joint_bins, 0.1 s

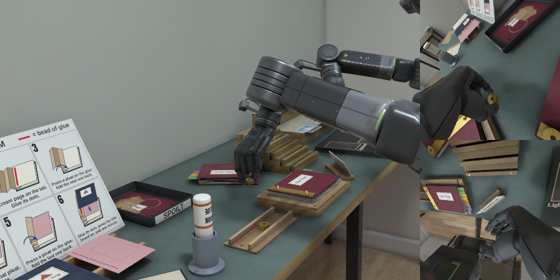R joints 101 62 -80 80 -44 111 -106, 417 -279 181, -69 71 -12, 17 0 -99, 26, tips 16 26 125, 21 67 126, 4 67 125, -12 68 121, -27 69 110. L joints 116 0 -115 73 93 -103 147, 546 42 53, 0 0 -100, -18 -98 0, 10, tips 15 -29 125, 16 -64 125, 7 -44 65, -10 -42 58, -21 -41 53. Torso joints 177. Base. Camera -93 1082 495, 57 -78 -26, -82 -57 -6

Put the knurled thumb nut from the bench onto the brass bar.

128 128 128 128 128 128 128 69 128 128 128 128 128 128 128 128 128 128 128 128 128 128 128 135 132 129 145 134 128 136 0 128 127 128 128 128 128 128 128 128 128 128 128 128 128 128 128 128 128 128
